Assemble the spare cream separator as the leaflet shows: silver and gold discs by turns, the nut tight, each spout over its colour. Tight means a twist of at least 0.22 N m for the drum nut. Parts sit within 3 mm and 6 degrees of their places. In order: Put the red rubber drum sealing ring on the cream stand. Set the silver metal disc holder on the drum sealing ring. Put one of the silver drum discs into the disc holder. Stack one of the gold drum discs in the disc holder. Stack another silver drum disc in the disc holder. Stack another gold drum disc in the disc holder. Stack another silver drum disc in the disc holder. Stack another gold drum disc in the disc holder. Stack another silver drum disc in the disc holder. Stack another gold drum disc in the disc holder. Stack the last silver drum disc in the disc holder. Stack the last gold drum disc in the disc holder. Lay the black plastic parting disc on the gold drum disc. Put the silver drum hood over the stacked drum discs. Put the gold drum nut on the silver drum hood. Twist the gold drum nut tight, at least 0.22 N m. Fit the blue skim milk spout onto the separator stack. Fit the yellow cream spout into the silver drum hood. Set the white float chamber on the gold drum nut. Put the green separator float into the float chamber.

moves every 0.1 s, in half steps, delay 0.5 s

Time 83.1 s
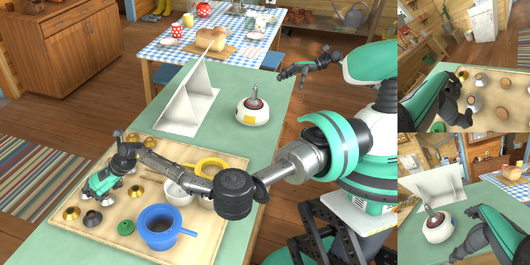C539 R603681563444565449431497572096t515488623i521606624m504606625r487607622l472604602e705676514 L424698418491598519591500542035t515488616i515420613m506456574r490460566l478461559e521645371

L500530500
L500520500
L500512500
hold
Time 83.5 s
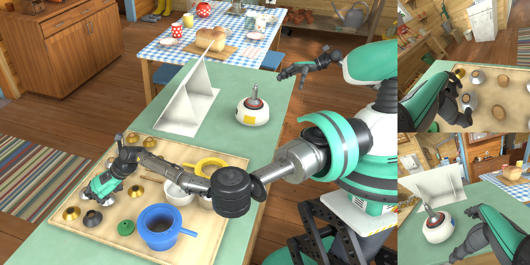C539 R602681563444565449431497572096t515488623i521606624m504606625r487607622l472604602e705676514 L423703420492598519591500542033t515487614i516421613m506456574r490460565l479461559e520645372

hold
hold
Lt501495495i501505495
hold
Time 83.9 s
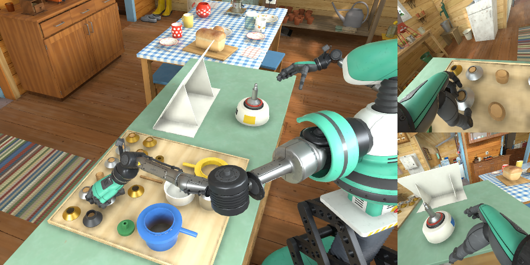C539 R602681563444565449431497572096t515488623i521606624m504606625r487607622l472604602e705676514 L423710420491598519591500542036t515488612i515418613m506456574r490460566l479461560e519645374

Lt500501500i501504496
Lt499500500i499500500
Lt499497499i500503500m500500499r500500499l500500499
Lt500494498i500503500m500500497r500500497l500500497
Li500504500
Lt500494499i500505499m500500497r500500497l501500497
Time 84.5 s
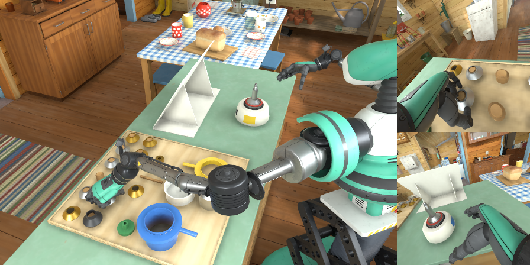C539 R603681563444565449431497572096t515488623i521606624m504606625r487607622l472604602e705676514 L423710420491598519591500542031t516485608i516421609m506456574r490460566l479461560e519645374

Li501506499m500500497r500500497l501499498
Lt500493499i501507498m500500497r500500497l501499498
L500500500m500500497r500500497l500500498
L500498500m500500497r500500497l500500498
